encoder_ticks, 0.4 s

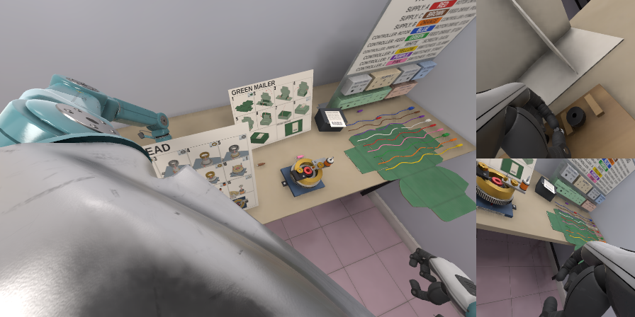R joints 8 85 -44 131 24 -41 60, 340 -329 162, 0 0 -100, 98 20 0, 16, tips 16 25 107, 17 69 107, 6 43 74. L joints 26 73 -78 66 125 -66 -153, 172 509 9, 0 0 -100, 52 86 0, 1, tips 18 -34 106, 19 -56 108, 6 -44 69. Torso joints 431. Base. Head 39 58. Camera 86 43 673, 41 33 -85, 63 -78 0
2137,3010,1553,3537,2316,1579,2733,16,16,25,107,17,69,107,6,43,74,2343,2883,1164,2793,3476,1295,302,1,18,-34,106,19,-56,108,6,-44,69,431,0,0,2048,2492,2711

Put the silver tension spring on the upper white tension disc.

2136,3011,1553,3537,2316,1580,2733,16,16,25,107,18,69,107,6,43,74,2345,2897,1166,2814,3473,1296,312,0,18,-37,105,19,-53,106,6,-45,65,431,0,0,2048,2492,2711
